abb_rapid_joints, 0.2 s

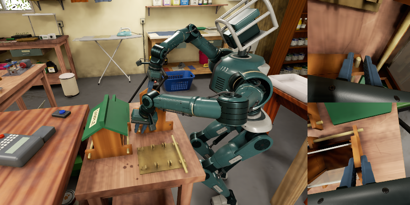R joints 130 -10 -123 67 -47 67 -133, 509 97 158, 25 6 -97, 24 -97 0, 12. L joints 114 57 -121 97 -80 57 -43, 541 291 38, 32 -19 -93, 93 23 28, 22. Torso joints 265. Base. Camera 412 920 560, 8 -86 -50, -100 -8 -2
T_ROB_R: MoveAbsJ [130.5,-9.9,-123.5,66.6,-47.2,66.9,-133.0], vmax, fine, tool0;
T_ROB_R: g_MoveTo 11.7;
T_ROB_L: MoveAbsJ [114.1,57.4,-120.8,96.6,-80.3,57.0,-42.9], vmax, fine, tool0;
T_ROB_L: g_MoveTo 21.9;
Set_torso [265.1];
Set_base [0.0,0.0,0.0];

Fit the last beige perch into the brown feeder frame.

T_ROB_R: MoveAbsJ [130.5,-10.0,-123.5,66.6,-47.2,66.9,-133.1], vmax, fine, tool0;
T_ROB_R: g_MoveTo 0.0;
